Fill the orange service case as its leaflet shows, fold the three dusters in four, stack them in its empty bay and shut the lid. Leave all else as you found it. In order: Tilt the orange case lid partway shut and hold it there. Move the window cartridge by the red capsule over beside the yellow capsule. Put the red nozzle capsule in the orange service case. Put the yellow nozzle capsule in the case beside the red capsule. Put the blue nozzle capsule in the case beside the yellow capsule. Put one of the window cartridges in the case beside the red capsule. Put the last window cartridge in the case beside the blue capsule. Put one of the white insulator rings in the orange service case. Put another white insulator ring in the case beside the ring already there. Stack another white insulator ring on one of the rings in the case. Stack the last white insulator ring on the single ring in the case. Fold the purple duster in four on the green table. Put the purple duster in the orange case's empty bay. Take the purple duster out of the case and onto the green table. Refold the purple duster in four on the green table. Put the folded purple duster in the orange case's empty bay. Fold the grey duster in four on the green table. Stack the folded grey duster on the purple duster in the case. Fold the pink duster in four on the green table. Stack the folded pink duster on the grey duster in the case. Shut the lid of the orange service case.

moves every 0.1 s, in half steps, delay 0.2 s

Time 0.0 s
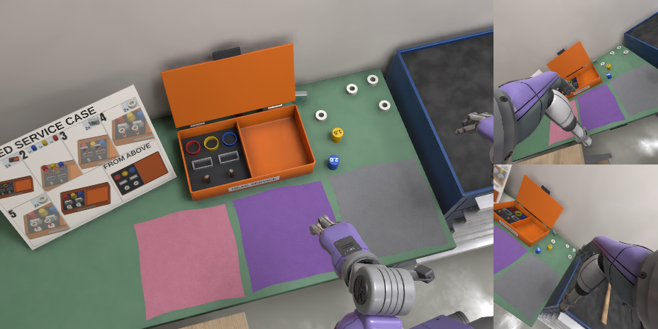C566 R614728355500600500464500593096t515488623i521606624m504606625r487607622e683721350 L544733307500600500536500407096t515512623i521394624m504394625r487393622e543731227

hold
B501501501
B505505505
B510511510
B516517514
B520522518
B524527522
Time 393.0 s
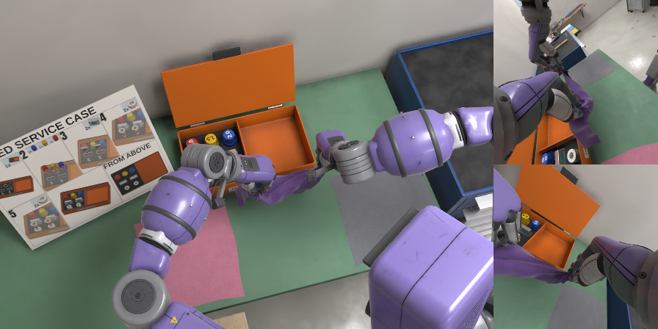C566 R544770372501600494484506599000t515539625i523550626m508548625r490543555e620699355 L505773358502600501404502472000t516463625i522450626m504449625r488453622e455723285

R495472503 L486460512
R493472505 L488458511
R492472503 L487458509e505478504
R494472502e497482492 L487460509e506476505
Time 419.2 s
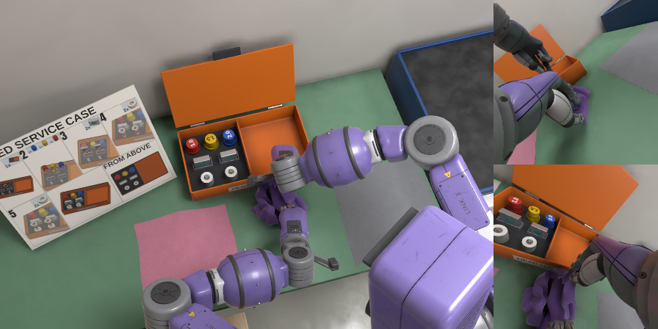C566 R519799376500599489501511599000t516539625i523550626m508548625r490543555e589719357 L529814346499598521503521402021t515471624i521435625m504435625r488434621e461754286

L500502503500510500500e494486499
L497504507497520500500
L496504508497524500500
L497506507497524500500
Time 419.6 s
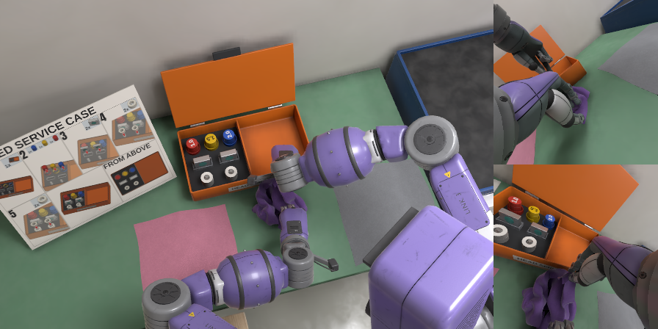C566 R519799376500599489501511599000t516539625i523550626m508548625r490543555e589719357 L529814347500598521498521402021t515471624i521435625m504435625r488434621e460752286

L497506510500526500500
L497506510500524500500
L498512504500514500500
L500518500
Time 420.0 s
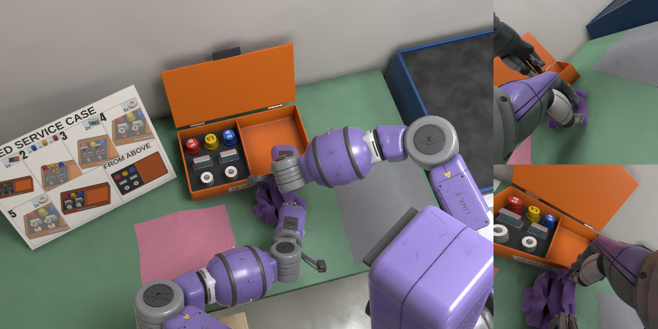C566 R519799376500599489501511599000t516539625i523550626m508548625r490543555e589719357 L529816349504598519478520404021t515471624i521435625m504435625r488434621e457748284

L500520500
L500514500497500500500
L501510502490500503500
L502508503481500504500t500501500e511472534
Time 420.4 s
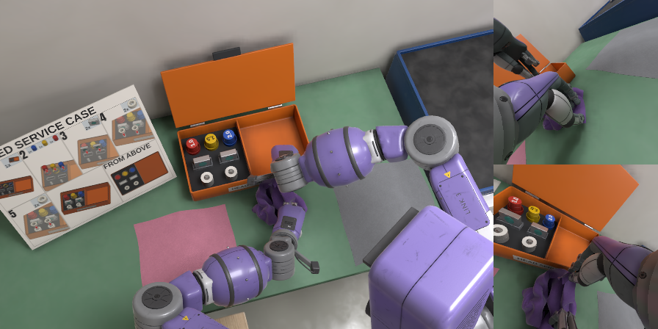C566 R519799376500599489501511599000t516539625i523550626m508548625r490543555e589719357 L529819349504598519476519405021t515471624i521435625m504435625r488434621e458750284

L502508506477500506500e513466540
L501508504479500505500e515470536
L500506503485500503500e509484520
Lt500502501
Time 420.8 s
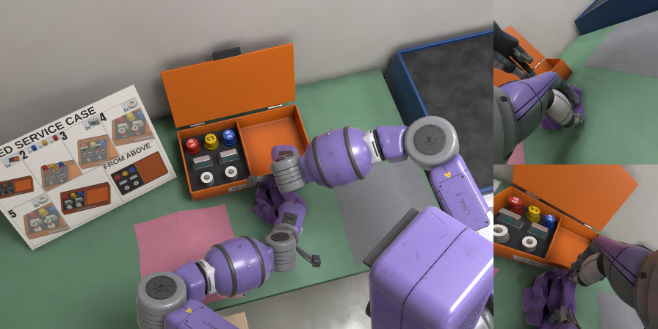C566 R519799376500599489501511599000t516539625i523550626m508548625r490543555e589719357 L529820349501600506476507403020t515471624i521435625m504435625r488434621e460743291

hold
Lt500502501
Lt500499500i500502500m500502500r500502500
Lt500496500i500504500m500504500r500505500
Lt500495500
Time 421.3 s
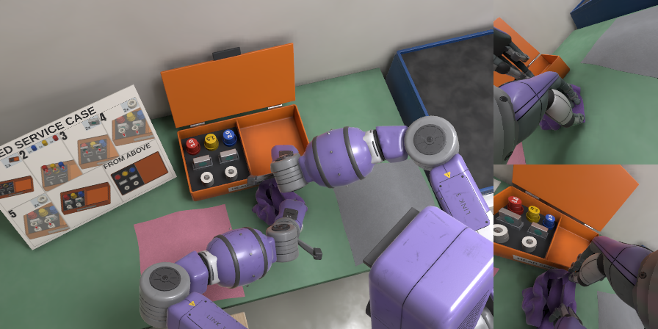C566 R519799376500599489501511599000t516539625i523550626m508548625r490543555e589719357 L529820350501600502475502403020t515471624i521435625m504435625r488434621e461743292

Li500504500m500504500r500505500
Lt500496500i500504500m500504500r500505500
Lt500496500i500504500m500504500r500505500
Lt500495500i500505500m500504500r500505500
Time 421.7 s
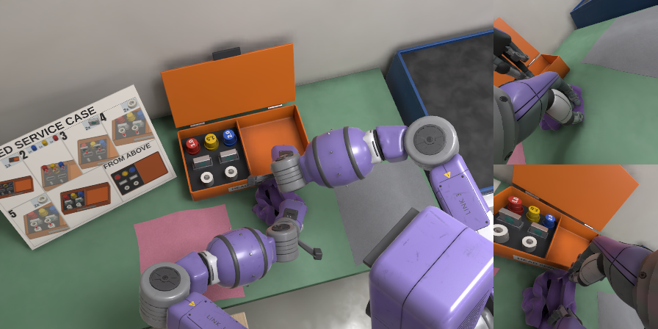C566 R519799376500599489501511599000t516539625i523550626m508548625r490543555e589719357 L529820349501600502475502403012t515466624i521440625m504439625r488440621e461743292

Lt500495500i500505500m500504500r500505500
Lt500495500i500505500m500504501r500505500
Lt500495500i500505500m500504501r500505500
L499506498t500494500i500505500m500505500r500505500
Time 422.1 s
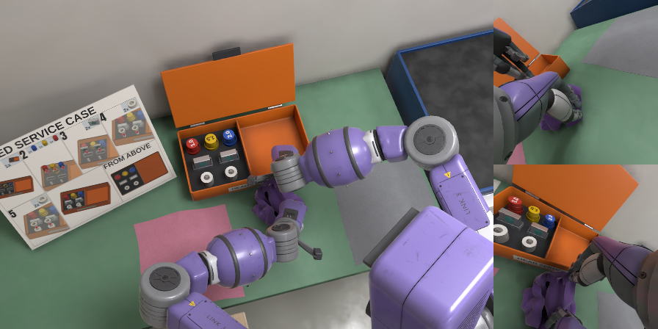C566 R519799376500599489501511599000t516539625i523550626m508548625r490543555e589719357 L529820349501600502475502403002t515462625i521446625m504444625r488447622e461743292

Lt500494500i500505499m500505500r500504500
Lt501493499i500505498m500505500
Lt501495499i500503499m500501500
Lt501491497i499507498m501502499
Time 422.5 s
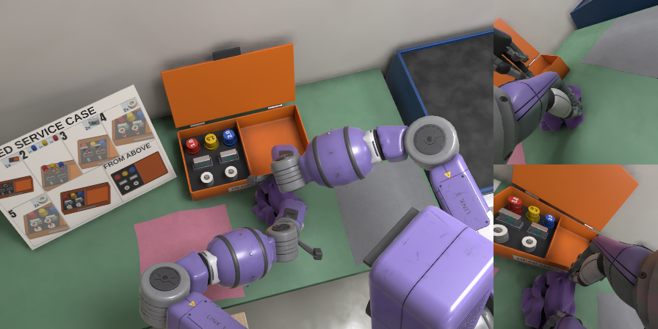C566 R519799376500599489501511599000t516539625i523550626m508548625r490543555e589719357 L529820349501600502475502403000t514458626i521449626m504450625r488452622e461743292

Lt502486496i499509497m501503499
L499506498t502485495i499510496
Lm500503499
hold
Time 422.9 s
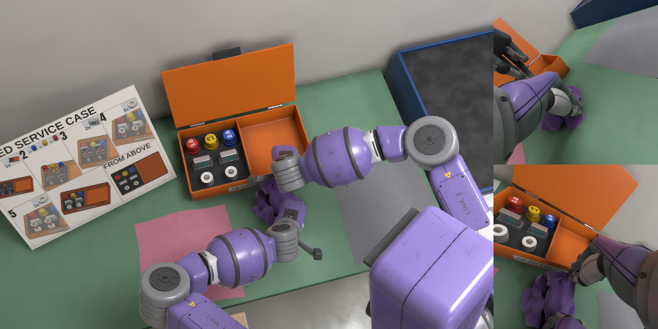C566 R519799376500599489501511599000t516539625i523550626m508548625r490543555e589719357 L529820349501600502475502403000t514457625i522449626m504452625r488453622e461743291

hold
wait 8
L499496498
L499488498
L500482500
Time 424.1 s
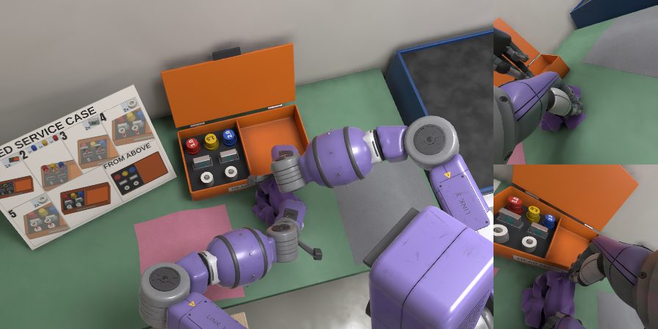C566 R519799376500599489501511599000t516539625i523550626m508548625r490543555e589719357 L529820349501600502475502403000t515456625i522449626m504452625r488453622e461743291

L500478500
L500478500
L500480500
hold
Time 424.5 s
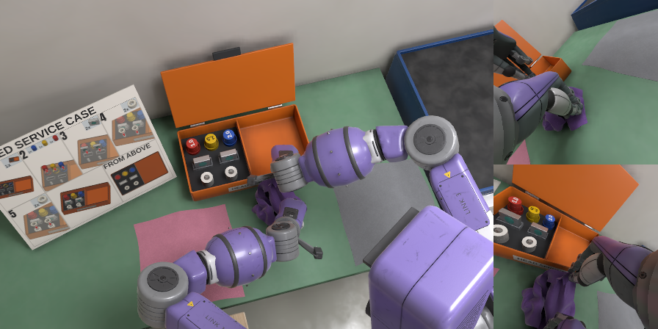C566 R519799376500599489501511599000t516539625i523550626m508548625r490543555e589719357 L529816349501600502475502403000t515456625i522449626m504452625r488453622e460740291

L500496500
L500500500
Lt500501499i499501499m500498500r500496500
Lt500502499
Lt500501499i499501500r500497500
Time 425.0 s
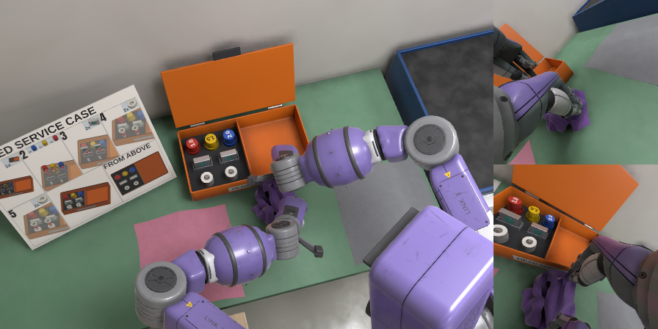C566 R519799376500599489501511599000t516539625i523550626m508548625r490543555e589719357 L529814349501600502476502403000t515456625i522449626m504452625r488453622e460739291

Lt500496498i499503499
L500500500501502502500
L502498499503510505500t500501500i500498500m500495501r500495501e501488504
L502494499506518508500t500512501i501488501m500488501r499486501
